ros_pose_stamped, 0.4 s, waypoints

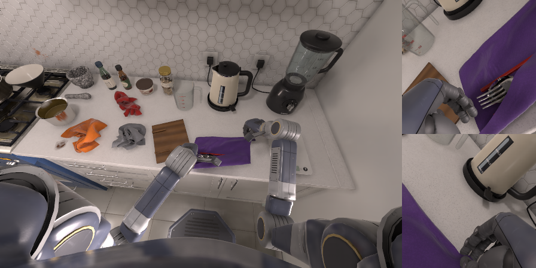R 495 -176 488, 0 -1 -100, 93 38 -1, 0, tips 16 46 122, 21 59 125, 4 58 124, -13 55 121, -28 57 109. L 351 67 480, -11 0 -99, -99 -4 11, 25, tips 15 -27 124, 23 -67 125, 6 -67 125, -10 -41 66, -21 -38 60. Base. Head 6 57. Camera 102 6 1095, 54 5 -84, 10 -100 0
right_pose: {position: {x: 0.4953, y: -0.1758, z: 0.4877}, orientation: {x: -0.558, y: -0.830, z: 0.004, w: 0.000}}
right_gripper: {position: 0.0000}
right_thumb: {thumb_x: 0.0156, thumb_y: 0.0457, thumb_z: 0.1216}
right_index: {index_x: 0.0209, index_y: 0.0587, index_z: 0.1249}
right_middle: {middle_x: 0.0043, middle_y: 0.0576, middle_z: 0.1239}
right_ring: {ring_x: -0.0125, ring_y: 0.0550, ring_z: 0.1213}
right_little: {little_x: -0.0279, little_y: 0.0570, little_z: 0.1094}
left_pose: {position: {x: 0.3511, y: 0.0666, z: 0.4801}, orientation: {x: 0.719, y: -0.693, z: -0.038, w: 0.038}}
left_gripper: {position: 0.0252}
left_thumb: {thumb_x: 0.0149, thumb_y: -0.0268, thumb_z: 0.1244}
left_index: {index_x: 0.0234, index_y: -0.0671, index_z: 0.1249}
left_middle: {middle_x: 0.0065, middle_y: -0.0668, middle_z: 0.1252}
left_ring: {ring_x: -0.0101, ring_y: -0.0407, ring_z: 0.0659}
left_little: {little_x: -0.0212, little_y: -0.0385, little_z: 0.0599}
base: {forward: 0.0000, left: 0.0000, turn_left: 0.000}
head: {pan: 0.098, tilt: 0.999}

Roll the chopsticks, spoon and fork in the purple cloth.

right_pose: {position: {x: 0.4951, y: -0.1757, z: 0.4872}, orientation: {x: -0.559, y: -0.829, z: 0.002, w: -0.002}}
right_gripper: {position: 0.0001}
right_thumb: {thumb_x: 0.0165, thumb_y: 0.0541, thumb_z: 0.1183}
right_index: {index_x: 0.0207, index_y: 0.0509, index_z: 0.1225}
right_middle: {middle_x: 0.0043, middle_y: 0.0565, middle_z: 0.1236}
right_ring: {ring_x: -0.0125, ring_y: 0.0549, ring_z: 0.1213}
right_little: {little_x: -0.0278, little_y: 0.0569, little_z: 0.1094}
left_pose: {position: {x: 0.3471, y: 0.0662, z: 0.4801}, orientation: {x: 0.720, y: -0.693, z: -0.020, w: 0.023}}
left_gripper: {position: 0.0319}
left_thumb: {thumb_x: 0.0149, thumb_y: -0.0230, thumb_z: 0.1244}
left_index: {index_x: 0.0234, index_y: -0.0697, index_z: 0.1250}
left_middle: {middle_x: 0.0065, middle_y: -0.0698, middle_z: 0.1252}
left_ring: {ring_x: -0.0101, ring_y: -0.0406, ring_z: 0.0660}
left_little: {little_x: -0.0208, little_y: -0.0386, little_z: 0.0600}
base: {forward: -0.0007, left: 0.0004, turn_left: 0.000}
